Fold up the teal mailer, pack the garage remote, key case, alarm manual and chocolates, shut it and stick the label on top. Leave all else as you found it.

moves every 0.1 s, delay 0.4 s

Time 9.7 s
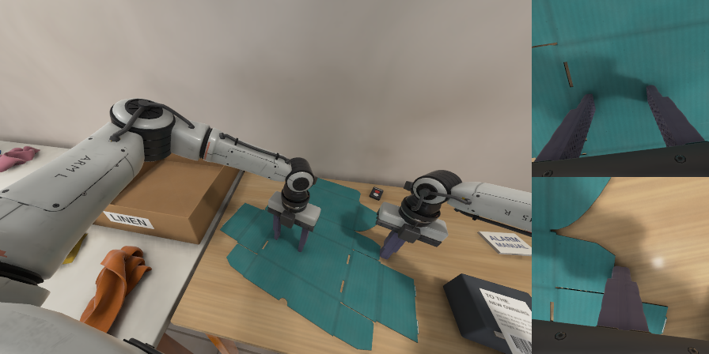C537 R589628320500600500586500449000e614538253 L518627329500600500586500449069e450531322

R487476508
R482477512
R472482518502500503500
R463491522503500506500e485497515
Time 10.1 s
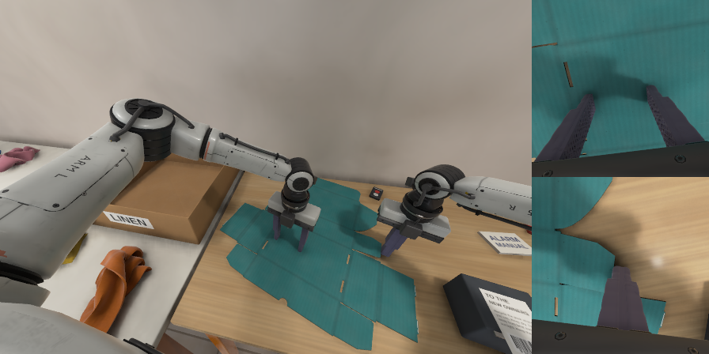C537 R588621320501600500586499449000e614535253 L518627329500600500586500449069e449531322

R458504524504499509500e486505514
R460512524506500510500e488511513
R467522521505500508500e488516512
R475529516503500505500e489521510 L498507500
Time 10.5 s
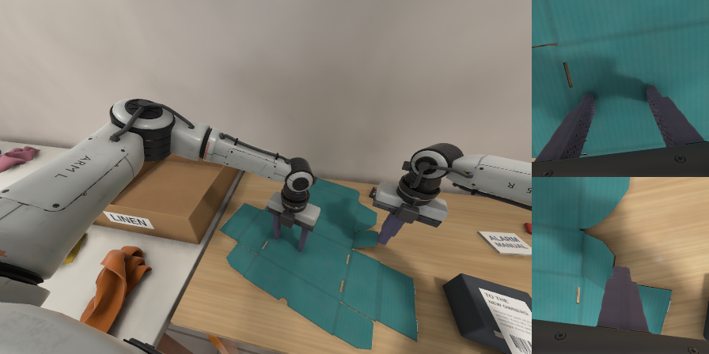C537 R577613327497600502586504449000e609532258 L518628329500600500586500450069e450531322

R485528510502500503500e492518507
R493522505
R498511502
R502504500
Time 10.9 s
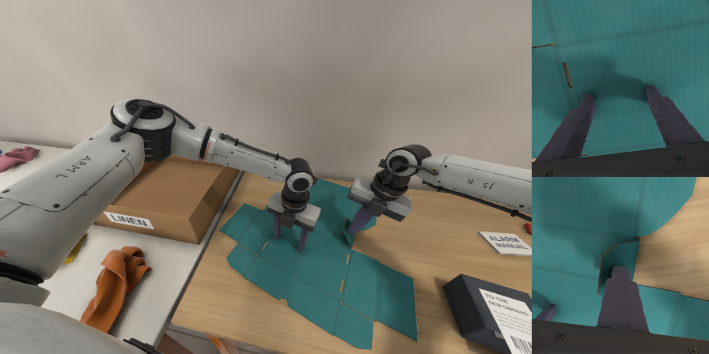C537 R564620334487599508585515450000e603539264 L519628329500600500586500450069e450531322

R516494492499500499500
R532482481498500497500
R539476473498500497500
R536479467498500497500
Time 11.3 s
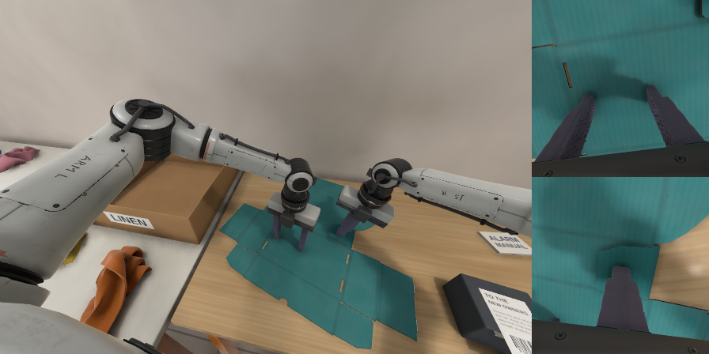C537 R561626336485598509585518450000e603541265 L518628330500600500586500450069e450531322

R528490460498500497500
R519501454498500497500
R507508450497500497500
R495509450497500497500e514495476
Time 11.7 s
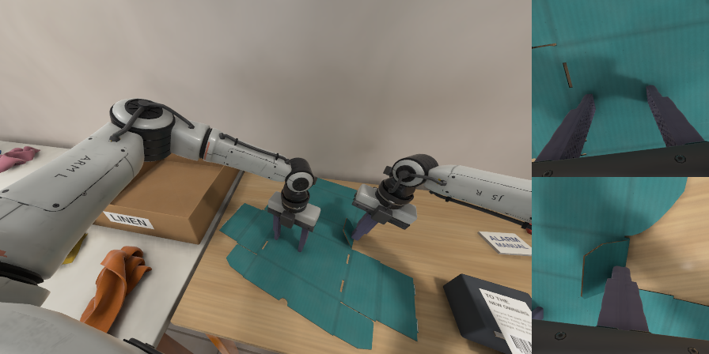C537 R575618325489599507585513450000e614535254 L518628329500600500586500450069e450531322

R484509451497500497500e509494483
R477508453497500498500
R475508453497500498500
R475508453497500497500
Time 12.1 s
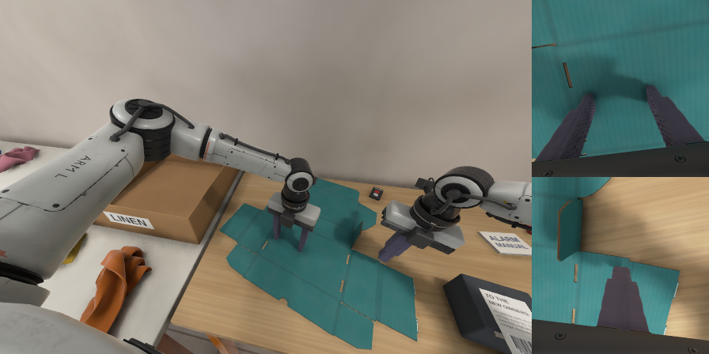C537 R579619304494600505586508449000e623533240 L518628329500600500586500450069e449531322

R474508454498500497500
R476509457498500498500e497501505
R485512473498500499500
R494513492
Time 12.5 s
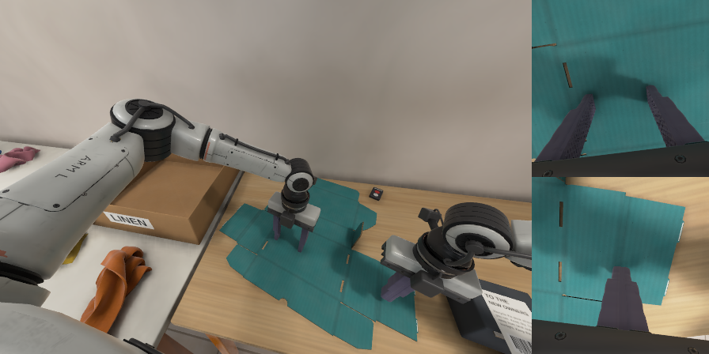C537 R570622286497600502586504449000e625533236 L518628329500600500586500450069e450531322

R496510501
R495504504
R496501504
R499499502
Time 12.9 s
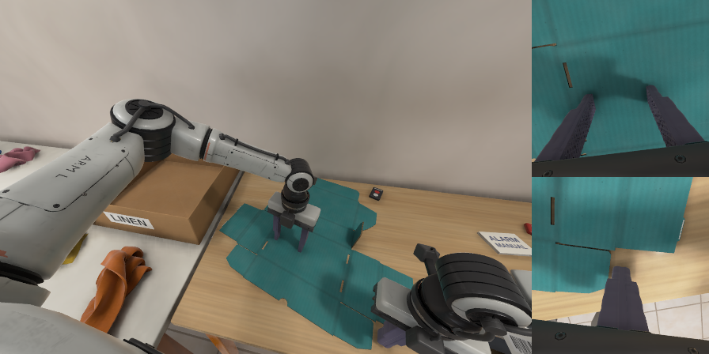C537 R562627271500600501586500449000e624534238 L519628329500600500586500450069e450531322

R498494502
R498488503
R496482504
R493479506
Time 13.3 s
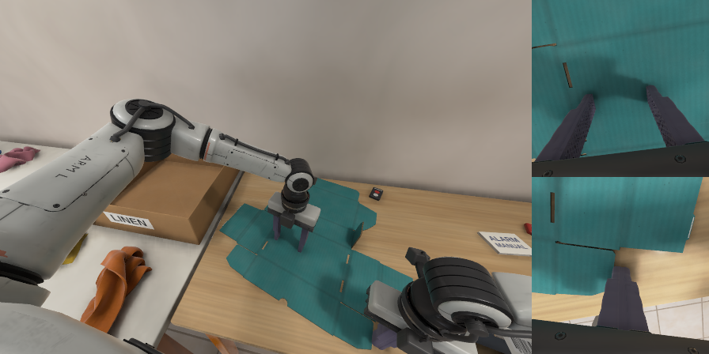C537 R560628272500600500586499449000e623535240 L518628329500600500586500450069e450531322

R488477509
R482477513
R473482518502500503500
R465490524504500506500e485495521
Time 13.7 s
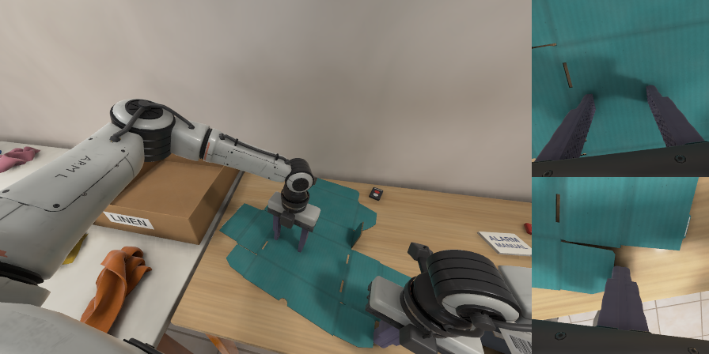C537 R559621272501600499586499449000e623531241 L518628329500600500586500450069e449531322

R459502528506500510500e484503521
R457517529506500511500
R465525522505500508500
R474529516504500506500
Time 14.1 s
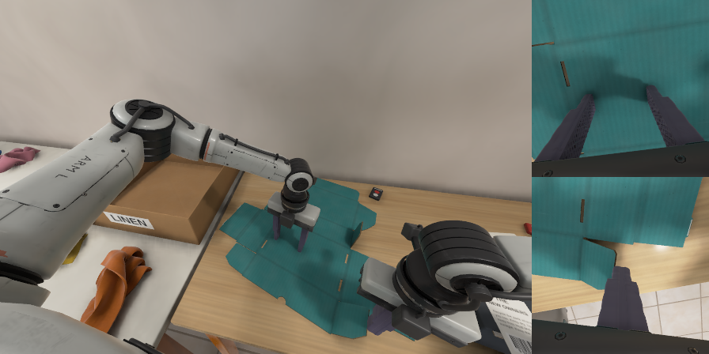C537 R552613277500600500586500449000e617527248 L518628330500600500586500449069e449532322

R485527509
R493521505 L499506499
R497512502 L499498499
R502504500 L498490502500500500460
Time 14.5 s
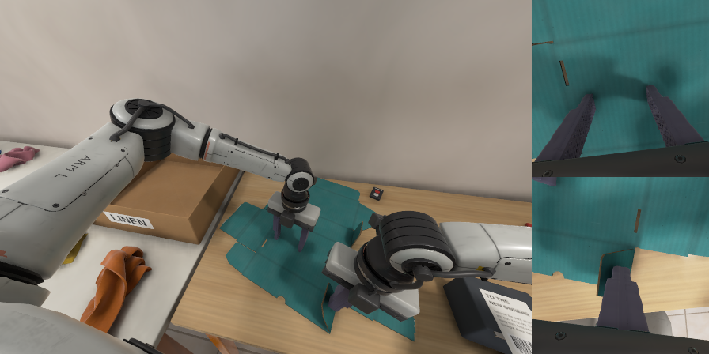C537 R534622287487599508585516450000e611534257 L518628329500600500586500449069e450531322

R514494492500500499500 L493483519500500500460
R530483484499500497500 L486483534500500500460
R538475483498500497500 L483486541
R538476490497500497540 L482490542
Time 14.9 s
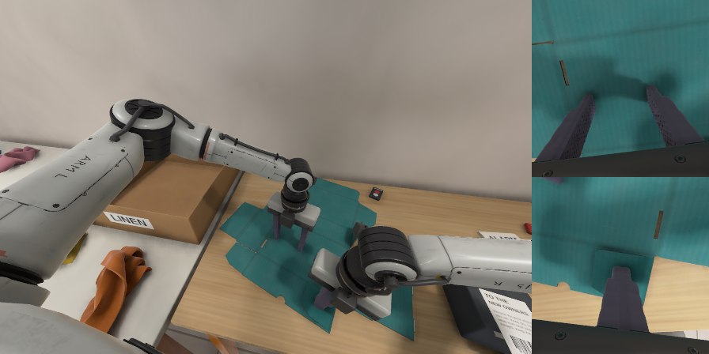C537 R533626288486599509585517450000e610537258 L518627329500600500586500449070e449530322

R533485510497500497540e510487484 L482495543500500500460e495502500
R526496531498500496540 L481499543500500500470e499504501
R512503542498500496540 L481501543
R497507545498500496540 L481503542
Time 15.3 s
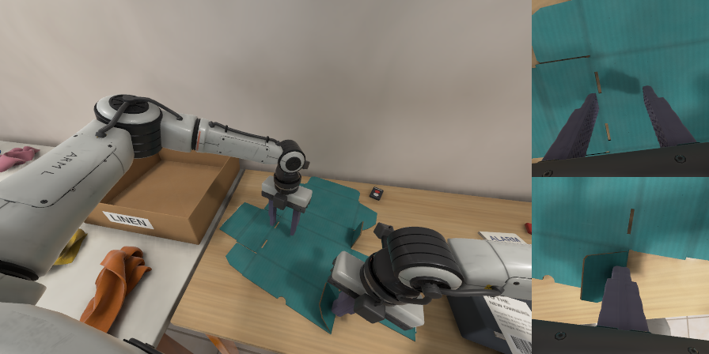C538 R545619282489599507585513449000e619531246 L512620343500600500586500449038e443530322

R485507544498500496540 L483510537
R477509540498500496500 L487517530501500501500
R477517533499500497500 L493513517
R482524526499500497500 L498504506
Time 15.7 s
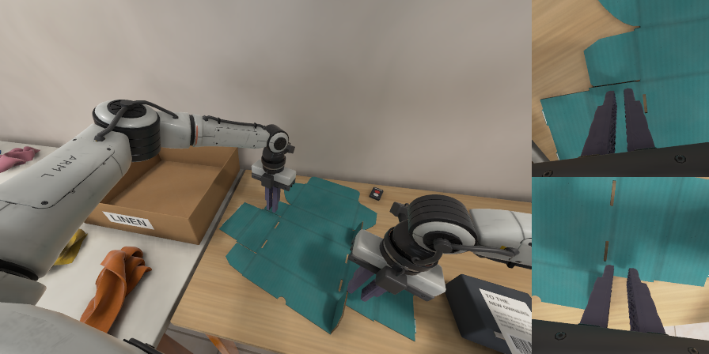C538 R553618298494600503586506449048e614531252 L503620364501600499586499449000e443534322

R491523515
R497518505
R500510500
L500501500
